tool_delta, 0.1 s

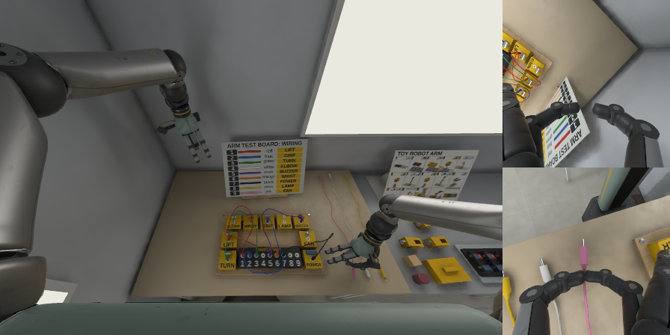R 408 773 143, -22 89 -40, -96 -11 27, 0, tips 0 -11 129, 23 100 131, 0 4 131, -23 100 131. L -239 463 525, 1 100 0, -57 0 82, 16, tips 0 18 129, 23 -103 129, 0 -16 131, -23 -103 129. Base. Head 0 49. Camera 803, 0 75 66, 100 0 0

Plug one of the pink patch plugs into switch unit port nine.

R503506472500500500500t500507496i500494505m500488492r500494505 L500500500500500500499t500501500i500500500m500500500r500500500 B500500500 E501500
